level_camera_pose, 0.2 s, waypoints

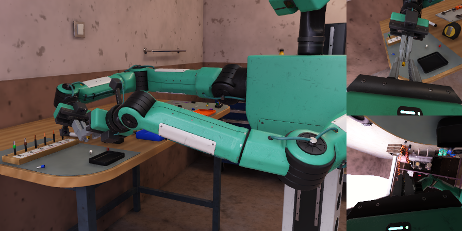R -249 234 889, 46 41 -79, 72 35 60, 4. L -225 221 868, -69 41 59, 72 34 60, 22. Camera 1179, 0 19 98, 100 0 0
R438559472546541421572535560004 L444555467431541559572534560022

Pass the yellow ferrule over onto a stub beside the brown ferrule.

R436558474545545423571534561000 L447555464431541559572534560022
